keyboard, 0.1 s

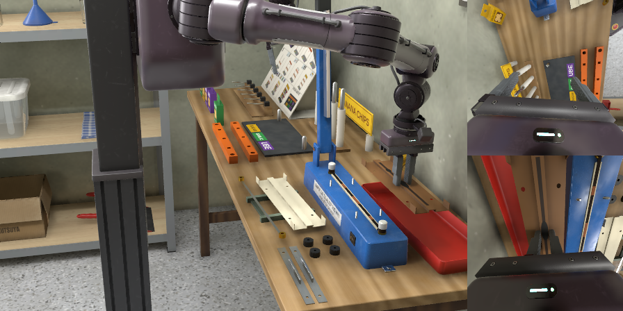R 388 610 1314, -1 100 0, -97 -1 -23, 17. L 174 446 1745, 21 98 -7, -97 21 7, 110. Base. Camera 726, 0 38 92, 100 1 0

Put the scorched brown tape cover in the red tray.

R> d19 f4 s1 x5
